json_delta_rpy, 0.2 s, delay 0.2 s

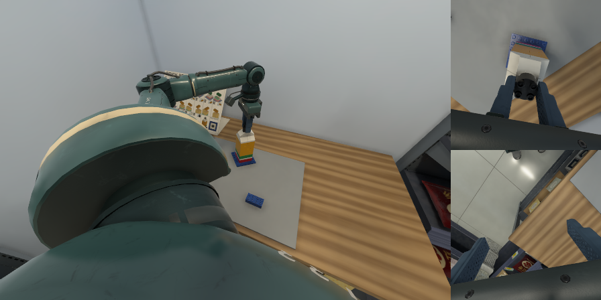R 346 -103 387, 0 0 -100, 0 100 0, 110. L 414 496 193, 0 0 -100, 26 97 0, 30. Base. Head 60 43. Camera 70 71 572, 36 63 -69, 87 -50 0

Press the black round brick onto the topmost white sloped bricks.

{"left": {"rotation": {"roll": 0.0, "pitch": -0.1, "yaw": 0.0}, "grip": 0.60}}
